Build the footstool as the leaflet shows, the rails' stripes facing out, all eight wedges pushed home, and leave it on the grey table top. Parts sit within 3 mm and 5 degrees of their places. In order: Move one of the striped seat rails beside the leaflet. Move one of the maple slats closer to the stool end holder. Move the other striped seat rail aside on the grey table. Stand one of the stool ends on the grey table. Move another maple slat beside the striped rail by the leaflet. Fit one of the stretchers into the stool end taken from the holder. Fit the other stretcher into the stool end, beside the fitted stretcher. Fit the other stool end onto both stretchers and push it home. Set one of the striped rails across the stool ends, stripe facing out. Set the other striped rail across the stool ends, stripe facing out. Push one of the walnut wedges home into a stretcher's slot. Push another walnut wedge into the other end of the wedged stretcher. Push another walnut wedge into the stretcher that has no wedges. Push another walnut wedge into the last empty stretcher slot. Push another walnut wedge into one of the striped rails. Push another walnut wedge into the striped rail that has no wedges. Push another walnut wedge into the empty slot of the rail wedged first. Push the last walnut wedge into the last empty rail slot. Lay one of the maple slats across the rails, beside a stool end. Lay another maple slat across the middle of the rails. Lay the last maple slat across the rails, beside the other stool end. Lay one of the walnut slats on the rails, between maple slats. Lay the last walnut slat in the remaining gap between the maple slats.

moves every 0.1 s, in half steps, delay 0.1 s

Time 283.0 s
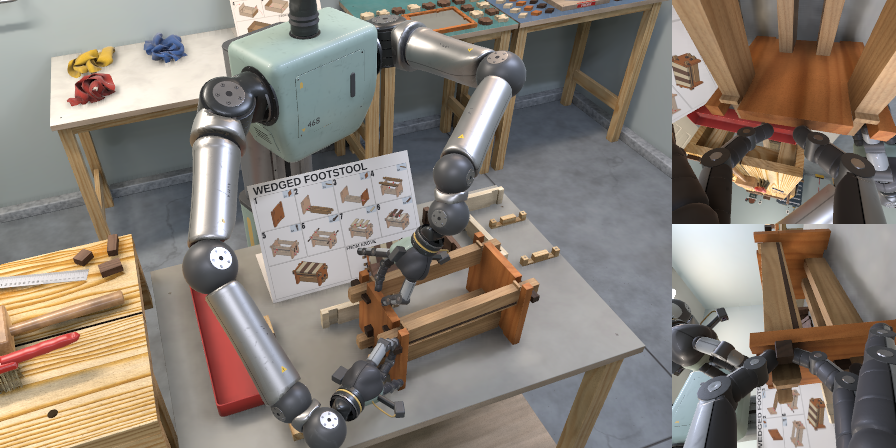C540 R521748444557510581496599490010t500486643i523588641m500514645r477577646e437693451 L519736471449586498531516406019t500518644i523398629m500482647r477398629e580650542

R498496500i500499500m500501500
Rt500499500i500501500
Rt500499500m500499499
Rt500497500m500500499
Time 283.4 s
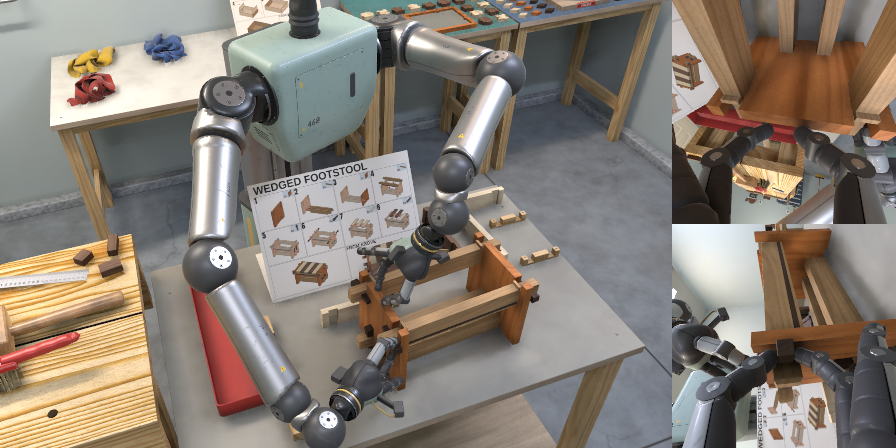C540 R521748444557510581496599490015t500485643i523584643m500517647r477577646e437693451 L518736471449586498531516406020t500519644i523398629m500482647r477398629e580650542

R494498499
R487498496i500501500
R478500487t500499500i500499501 Lt500512504
R473500480i500502498r500505498
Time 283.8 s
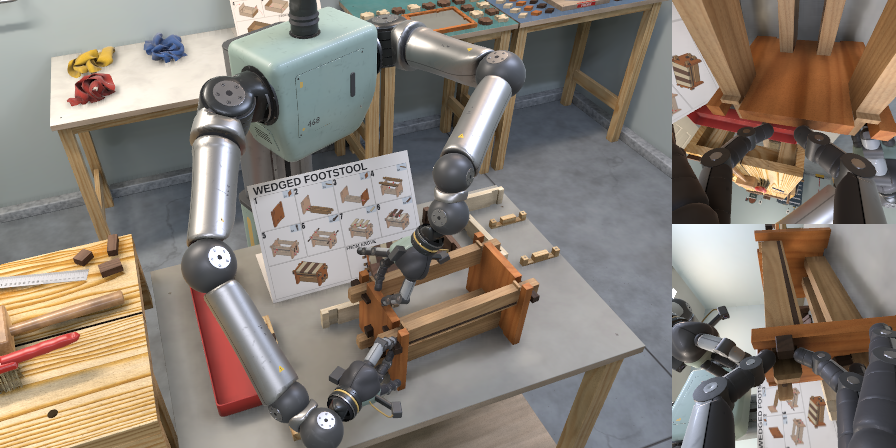C540 R519748443557510581496599490018t500482643i523588641m500518646r477577646e436693451 L518736471449586498531516406020t500519644i523398629m500482647r477398629e580650542

R479498485t500499501i500506495m500501501r500514492
Rt500498501i500510493m500502501r500515491
Rt500498501r500513492 Lt500512504
Rt500498501i500513490r500513491
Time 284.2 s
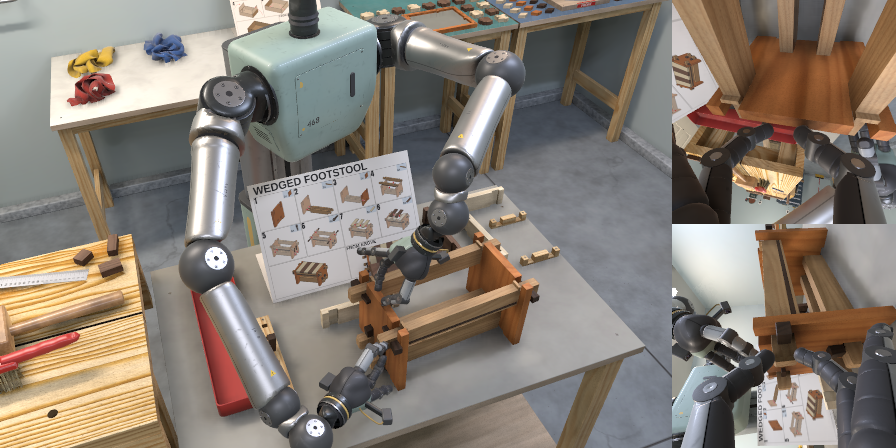C540 R515748440557510581496599490020t500481644i523591638m500519646r477590639e435694452 L518736471449586498531516406020t500519644i523398629m500482647r477398629e580650542

Ri500508493r500510493
Ri500504496r500507494 Lt500511504
Ri500504496 L499498506t500512504
Ri500504496r500502498 L497460507504496501500
